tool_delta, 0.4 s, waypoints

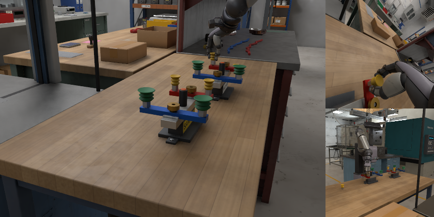R 186 213 1055, -1 100 0, -33 0 95, 22, tips 13 21 105, 20 56 106, 6 56 104, -8 36 47. Base. Camera 1204, 1 37 93, 100 -2 0

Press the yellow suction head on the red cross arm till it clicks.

R500499480500500500530t500485500i500516500m500516501r500498507 B500500500
